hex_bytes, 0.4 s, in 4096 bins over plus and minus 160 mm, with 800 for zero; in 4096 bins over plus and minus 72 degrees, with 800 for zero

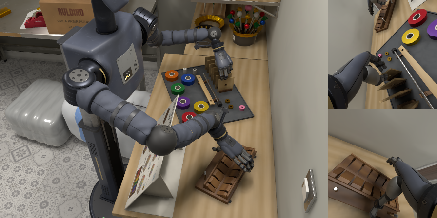R 233 1084 811, 0 100 0, 83 0 -55, 96, tips 15 -36 106, 21 129 107, 4 130 108, -13 130 105, -30 122 87. L 258 1057 1329, 17 98 4, -23 0 97, 15, tips 15 -32 124, 23 -61 126, 6 -62 125, -10 -40 66, -22 -39 59. Base. Camera 1170, -3 69 72, 100 4 0

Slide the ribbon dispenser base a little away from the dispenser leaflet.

7F17F897C8008008000007FC8C48918017528897FF74B88A80075B88E81776F898800800800800800800D82800800800800800800800800800800800800800800800800800800
